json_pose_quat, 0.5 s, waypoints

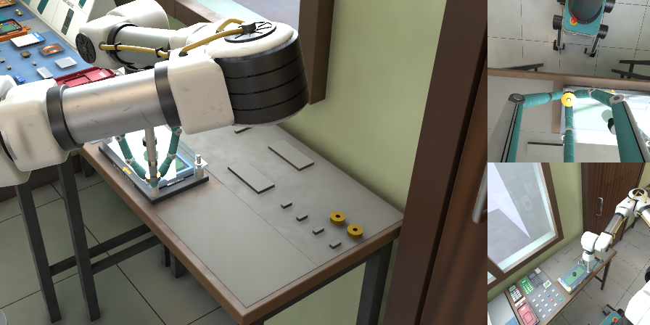R 391 -27 57, 0 0 -100, 34 94 0, 22, tips 0 -17 199, 15 9 199, -15 9 199. Base. Camera 42 -926 782, 42 69 -59, 86 -51 1
{"arm": {"position": [0.391, -0.027, 0.057], "rotation": [0.001, 0.171, 0.985, 0.000], "gripper": 0.022, "thumb": [0.000, -0.017, 0.199], "index": [0.015, 0.009, 0.199], "middle": [-0.015, 0.009, 0.199]}, "base": [0.000, 0.000, 0.000]}

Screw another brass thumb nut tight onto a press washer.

{"arm": {"rotation": [0.000, 0.761, 0.648, 0.000], "gripper": 0.007, "thumb": [0.000, -0.007, 0.196], "index": [0.004, 0.001, 0.195], "middle": [-0.007, -0.001, 0.195]}}
